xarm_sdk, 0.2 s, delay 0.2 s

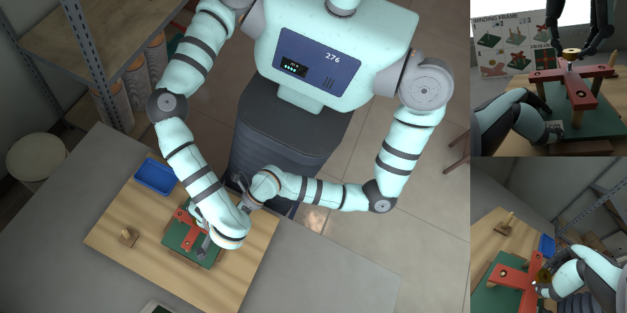R 448 -90 161, 1 0 -100, -40 -92 0, 22, tips 12 21 104, 18 56 105, 3 56 104. L 390 -48 63, 11 -58 -81, -93 -34 12, 18, tips 13 -18 104, 13 -61 105, 5 -37 62. Base. Camera 677 43 1041, -45 -14 -88, -46 88 10
right.set_servo_cartesian([448.1, -90.2, 161.1, -179.9, -0.3, -23.7])
right.set_gripper_position(230)
right.move_thumb(11.9, 21.4, 104.2)
right.move_index(18.1, 56.1, 105.5)
right.move_middle(3.0, 55.5, 104.3)
left.set_servo_cartesian([390.1, -47.9, 63.1, 171.4, -35.4, -64.8])
left.set_gripper_position(189)
left.move_thumb(12.6, -18.1, 104.4)
left.move_index(12.7, -60.6, 105.1)
left.move_middle(5.3, -36.6, 62.3)
base.move(0.0, 0.0, 0.0)

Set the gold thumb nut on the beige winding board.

right.set_servo_cartesian([448.5, -94.4, 172.1, -179.8, -0.4, -71.3])
right.set_gripper_position(73)
right.move_thumb(14.1, 34.5, 101.0)
right.move_index(17.5, 47.3, 102.9)
right.move_middle(3.2, 53.5, 103.7)
left.set_servo_cartesian([389.9, -47.4, 59.6, 171.0, -35.1, -64.5])
left.set_gripper_position(201)
left.move_thumb(12.7, -18.1, 104.5)
left.move_index(10.9, -64.2, 105.4)
left.move_middle(4.4, -36.6, 62.5)
